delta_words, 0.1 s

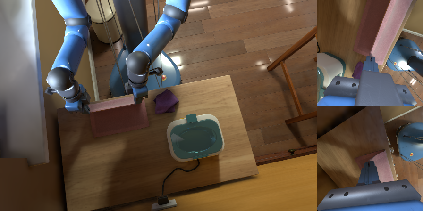R -297 876 186, 6 97 -25, -1 25 97, 4. L -88 874 229, -9 95 -30, -36 25 90, 2. Base. Camera 1151, 0 97 23, 100 0 0

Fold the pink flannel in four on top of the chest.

R right 8 down 13 near 38 tipaway 6 tipleft 2 open 2 L right 11 down 15 near 37 tipaway 8 ccw 1 tipright 3 close 2 B500500500
